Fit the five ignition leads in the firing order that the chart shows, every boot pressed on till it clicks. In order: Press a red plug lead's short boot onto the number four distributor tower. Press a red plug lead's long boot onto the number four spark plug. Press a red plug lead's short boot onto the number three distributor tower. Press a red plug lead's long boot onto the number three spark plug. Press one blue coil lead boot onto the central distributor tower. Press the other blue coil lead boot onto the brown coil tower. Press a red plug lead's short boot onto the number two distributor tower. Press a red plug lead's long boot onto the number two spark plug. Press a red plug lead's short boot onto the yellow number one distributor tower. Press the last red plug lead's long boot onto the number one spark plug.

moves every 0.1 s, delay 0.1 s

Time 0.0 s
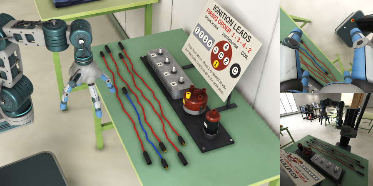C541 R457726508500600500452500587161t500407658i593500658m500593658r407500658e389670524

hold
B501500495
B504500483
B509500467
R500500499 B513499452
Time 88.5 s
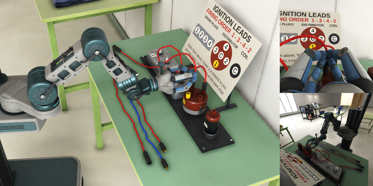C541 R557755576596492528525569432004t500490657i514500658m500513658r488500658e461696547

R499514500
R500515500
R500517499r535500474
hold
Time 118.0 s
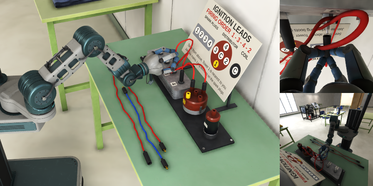C541 R541761621583494556457430557012t500482655i524500657m500513659r488500656e453704563

R499512500e501508503
R499513499e501509502
R500511499
R499512499
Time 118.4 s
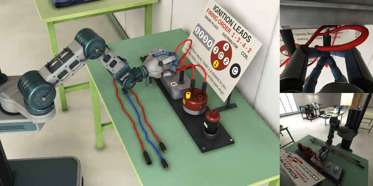C541 R540765621583494556457430557012t500482655i524500657m500513659r488500656e454708564

R499516499
R500517499
R500518499
R500518499
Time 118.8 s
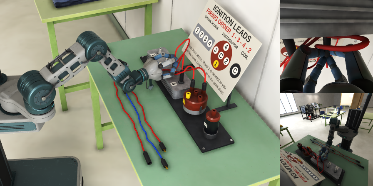C541 R540768621583492556455430556012t500482655i524500657m500513659r488500656e456711565

hold
hold
hold
R500511498
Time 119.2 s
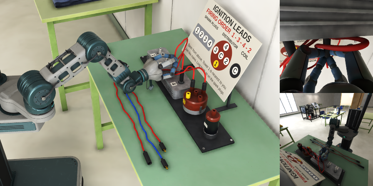C541 R540768621583491556455430556012t500482655i524500657m500513659r488500656e456712565

R500506498
R500501498
R500497498
R500497499
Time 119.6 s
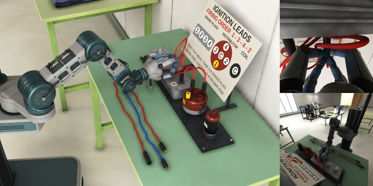C541 R540768621583493556456430556012t500482655i524500657m500513659r488500656e455710564

hold
hold
hold
R500491499
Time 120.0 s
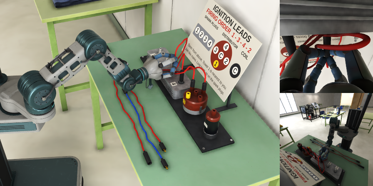C541 R540767621583494556457430557012t500482655i524500657m500513659r488500656e455709564

R500482499
R499471500
R499466501
R499464504
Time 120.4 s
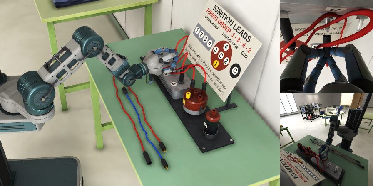C541 R540758621583494556457430557012t500482655i524500657m500513659r488500656e452704562

R499463505
R498463507
R498464508
R498464509
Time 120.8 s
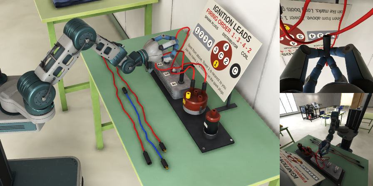C541 R540742623583494556457430557012t500482655i524500657m500513659r488500656e446694559

R498463509
R498463508
R497464507
R498471506
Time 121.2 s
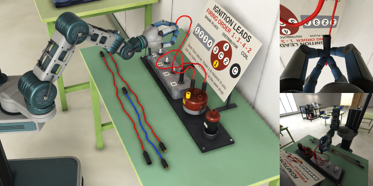C541 R539726627583494556457430557012t500482655i524500657m500513659r489500656e440686557

R499480505
R500489502
hold
hold
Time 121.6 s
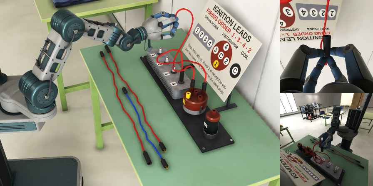C541 R538719629583494556457430557012t500482655i524500657m500513659r489500656e437683556

hold
hold
hold
hold
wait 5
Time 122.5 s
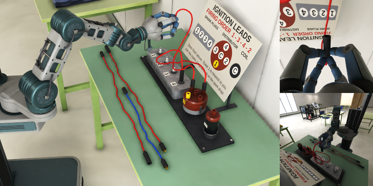C541 R538719629583494556457430557012t500482655i524500657m500513659r489500656e437683556

hold
hold
hold
hold
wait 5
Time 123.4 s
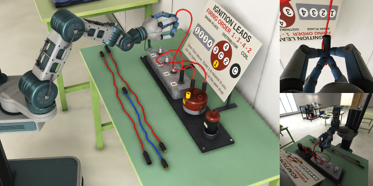C541 R538719629583494556457430557012t500482655i524500657m500513659r489500656e437683556

hold
hold
hold
Rt500517490r532500477
hold
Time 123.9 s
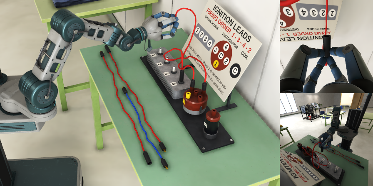C541 R538719629583494556457430557012t500482655i524500657m500513659r489500656e437683556

hold
hold
hold
hold
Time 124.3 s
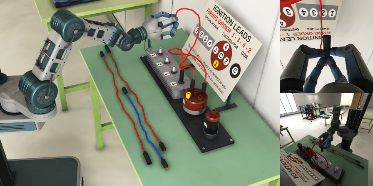C541 R538719629583494556457430557012t500482654i524500657m500513659r489500656e437683556

hold
hold
hold
hold
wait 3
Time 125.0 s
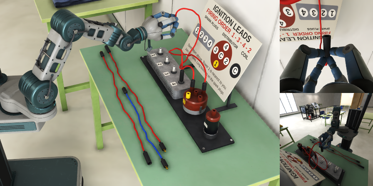C541 R538719629583494556457430557012t500482654i524500657m500513659r489500656e437683556

hold
hold
hold
hold
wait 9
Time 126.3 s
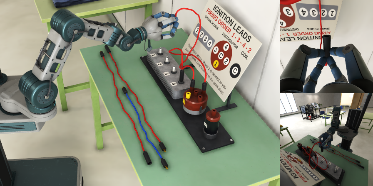C541 R538719629583494556457430557012t500482654i524500657m500513659r489500655e437683556

hold
hold
hold
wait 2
R497493503500501500500
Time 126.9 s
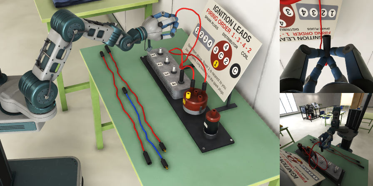C541 R538719629583494556457430557012t500482654i524500657m500513659r490500655e437683556

R494485507500502500500
R491476512500503500500
R489472513500505500500
R488468514500505500500
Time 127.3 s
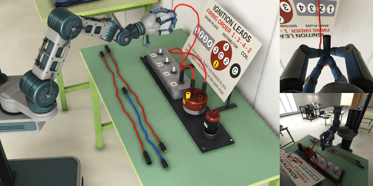C541 R536713631584495554458430558012t500482654i524500657m500513659r490500655e434680557

R488468515500505500500
R489468514500505500500
R488469514500505500500
R490474512501504500500
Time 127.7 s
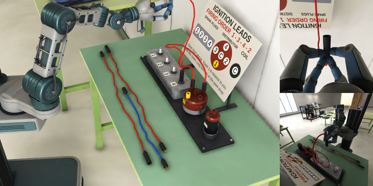C541 R531700637588495548463430561012t500482654i524500657m500513659r490500655e428677559

R493482509500503500500
R497490505
hold
hold
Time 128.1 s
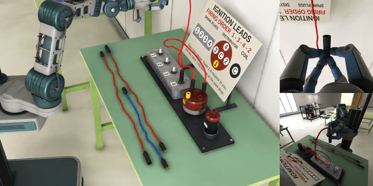C541 R528691641590495544466430562012t500482654i524500657m500513659r490500655e426675562

hold
hold
R500500499
hold
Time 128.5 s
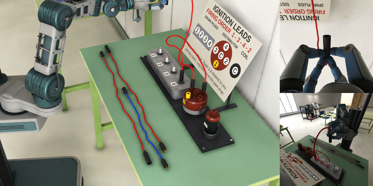C541 R528691641590495544465430562012t500482654i524500657m500513659r490500655e426676562

hold
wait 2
R500500500
hold
R499506497
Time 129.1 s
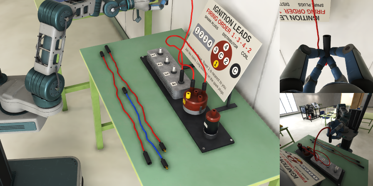C541 R528691641590495544465430562012t500482654i524500657m500513659r490500655e426675562

R498514492
R496526485500501500500e498505494
R494535480
R493540477
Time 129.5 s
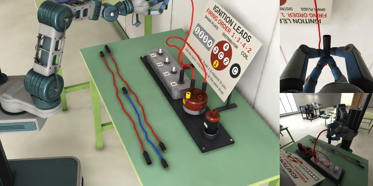C541 R527698638590495543466430563012t500482654i524500657m500512659r490500655e425676561

R494541477
R494541477
R493541477500501500500
R493541477
